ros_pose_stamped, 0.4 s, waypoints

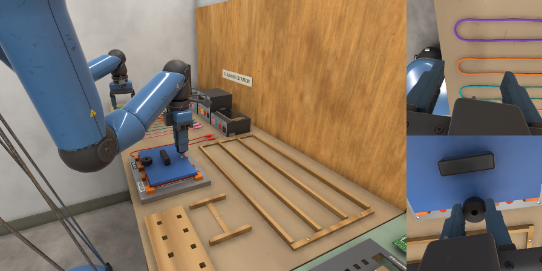R 432 -152 72, 0 0 -100, 47 89 0, 29. L 570 317 76, 0 0 -100, 76 -65 0, 76. Base. Camera -53 -600 405, 73 54 -42, 59 -81 -2
right_pose: {position: {x: 0.4317, y: -0.1523, z: 0.0719}, orientation: {x: 0.240, y: 0.971, z: 0.000, w: 0.001}}
right_gripper: {position: 0.0289}
left_pose: {position: {x: 0.5698, y: 0.3174, z: 0.0765}, orientation: {x: -0.909, y: -0.418, z: -0.002, w: 0.000}}
left_gripper: {position: 0.0762}
base: {forward: 0.0000, left: 0.0000, turn_left: 0.000}

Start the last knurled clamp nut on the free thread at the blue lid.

right_pose: {position: {x: 0.4300, y: -0.1535, z: 0.0619}, orientation: {x: 0.242, y: 0.970, z: 0.000, w: 0.001}}
right_gripper: {position: 0.0181}
left_pose: {position: {x: 0.5703, y: 0.3180, z: 0.0770}, orientation: {x: -0.909, y: -0.418, z: -0.002, w: 0.000}}
base: {forward: 0.0008, left: -0.0004, turn_left: 0.000}
